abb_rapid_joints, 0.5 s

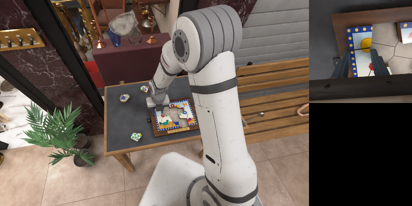R joints -49 37 119 -1 23 13, 357 346 38, 1 0 -100, 60 -80 0, 38. Torso joints 501. Base. Head 26 57. Camera -13 182 739, 49 24 -84, 44 -90 0
MoveAbsJ [-49.4,37.3,119.2,-0.5,23.3,12.9], vmax, fine, tool0;
g_MoveTo 38.4;
Set_torso [500.5];
Set_base [0.0,0.0,0.0];
Set_head [26.4,56.6];

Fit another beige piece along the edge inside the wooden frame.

MoveAbsJ [-49.5,37.5,119.3,-0.6,23.0,13.0], vmax, fine, tool0;
g_MoveTo 53.4;
Set_base [0.1,0.0,0.0];
Set_head [26.2,56.6];
